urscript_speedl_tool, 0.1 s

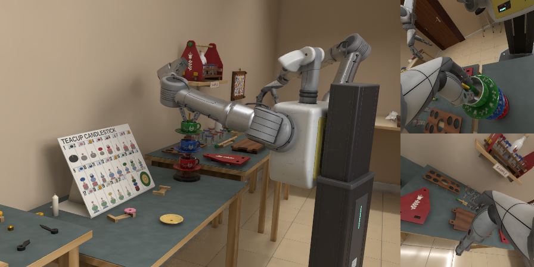R 365 239 2115, 0 100 0, -76 0 65, 104, tips 9 -10 133, 25 112 135, 7 113 135, -11 113 131. L -37 287 1860, -1 100 1, -99 0 -13, 16, tips 16 -34 133, 26 -66 135, 6 -66 135, -11 -47 60. Base. Camera 570, 1 19 98, 100 -5 0

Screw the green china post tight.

speedl(in_tool([-0.005, 0.001, 0.003, 0.00, 0.00, 0.00]), a=5) # right
rq_move(0) # right
set_thumb([0.000, 0.000, 0.000]) # right
set_index([0.000, 0.000, 0.000]) # right
set_middle([0.000, 0.000, 0.000]) # right
set_ring([0.000, 0.000, 0.000]) # right
speedl(in_tool([-0.006, 0.000, 0.001, 0.04, 0.00, 0.53]), a=5) # left
rq_move(254) # left
set_thumb([0.000, 0.000, 0.000]) # left
set_index([0.000, 0.000, 0.000]) # left
set_middle([0.000, 0.000, 0.000]) # left
set_ring([0.000, 0.000, 0.000]) # left
set_base([0.000, 0.000, 0.00])
